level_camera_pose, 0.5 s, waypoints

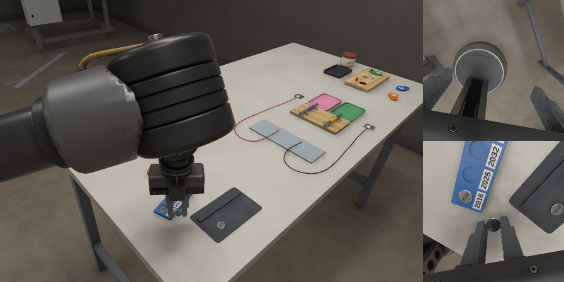R -49 534 470, 0 100 0, 100 0 9, 19. L -623 263 504, 0 100 0, 100 0 9, 110. Camera 581, 3 58 81, 100 -5 0
R488634368500600500600500509019 L344566376500600500600500509110

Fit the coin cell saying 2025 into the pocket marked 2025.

R482637384500600500600500509017
